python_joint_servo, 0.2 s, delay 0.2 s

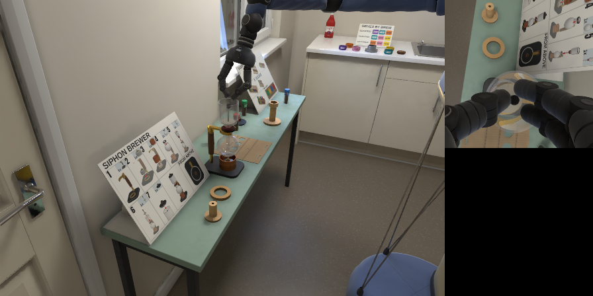R joints 85 16 -84 84 -69 -4 151, 873 163 345, 15 40 -90, 98 4 18, 6, tips 0 -20 176, 15 4 175, -15 13 178. Torso joints 819. Base. Camera 423 1225 775, 36 -79 -50, -91 -41 0
arm.servo_j([1.488, 0.283, -1.461, 1.461, -1.205, -0.070, 2.638])
arm.gripper.move(0.006)
arm.move_thumb(0.000, -0.020, 0.176)
arm.move_index(0.015, 0.004, 0.175)
arm.move_middle(-0.015, 0.013, 0.178)
torso.move(0.819)
base.move(0.000, 0.000, 0.000)

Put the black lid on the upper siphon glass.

arm.servo_j([1.494, 0.281, -1.457, 1.457, -1.214, -0.063, 2.639])
arm.move_thumb(0.000, -0.021, 0.176)
